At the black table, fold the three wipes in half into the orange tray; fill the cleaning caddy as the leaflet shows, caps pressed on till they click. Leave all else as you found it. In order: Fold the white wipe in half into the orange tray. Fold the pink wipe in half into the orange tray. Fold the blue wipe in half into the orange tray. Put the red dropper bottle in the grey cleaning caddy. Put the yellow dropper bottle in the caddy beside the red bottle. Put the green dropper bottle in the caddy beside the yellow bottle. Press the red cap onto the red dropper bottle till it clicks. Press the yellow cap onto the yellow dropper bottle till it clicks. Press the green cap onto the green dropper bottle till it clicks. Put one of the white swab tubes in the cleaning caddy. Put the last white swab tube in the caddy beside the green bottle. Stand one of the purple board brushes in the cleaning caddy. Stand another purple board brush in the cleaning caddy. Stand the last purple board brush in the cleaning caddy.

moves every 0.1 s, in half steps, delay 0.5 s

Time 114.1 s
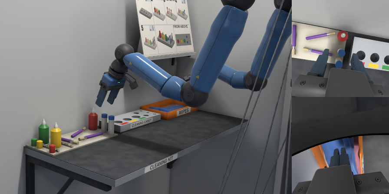C512 R556621784466590526571543445000e622574704 L463600666467591526561500579057e546575611

R500512500
hold
R500502498
hold
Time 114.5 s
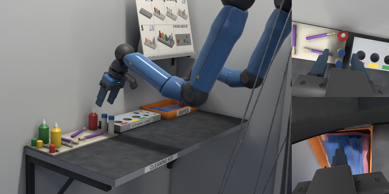C512 R552624786466590526572543445000e619573707 L463600666467591526561500579057e546575611

R500500500
hold
R500502500500500498500
R500504500
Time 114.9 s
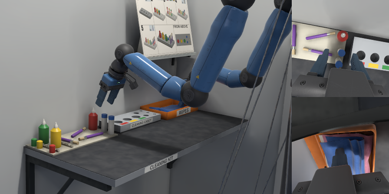C512 R551627787466590526572543445000e619573707 L463600666467591526561500579057e546575611

R502504500
R504502499
R506500499
R506500499
R507500497
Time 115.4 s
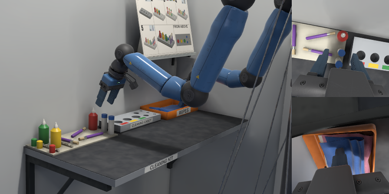C512 R551627787467591526572542445000e619573707 L463600666467591526561500579057e546575611

R507500497
R506498499
R506498499
hold
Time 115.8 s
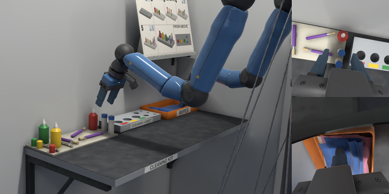C512 R552628787467591526572542445000e619573707 L463600666467591526561500579057e546575611

hold
hold
R500502500
R500504500
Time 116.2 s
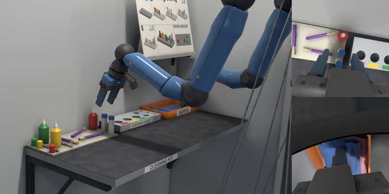C512 R554628786467591526572542445000e620573706 L463600666467591526561500579057e546575611

R502502498
R504500499
R507500497
R509500498
R509500498
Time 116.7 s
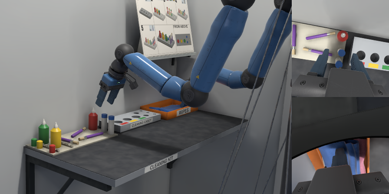C512 R554628786467591526572542445000e620574706 L463600666467591526561500579057e546575611

R506500499
hold
hold
hold
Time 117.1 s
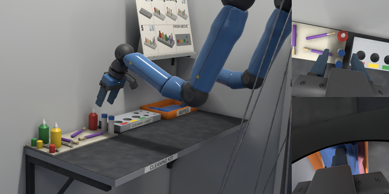C512 R555628786467591526572542445000e621574705 L463600666467591526561500579057e546575611

R504500499
R507500497
R507500497
R507498497
R509498498
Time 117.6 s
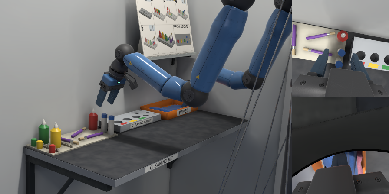C512 R556628786467591526572542445000e622574705 L463600666467591526561500579057e546575611

R509500498
R507500497
R507500497
hold
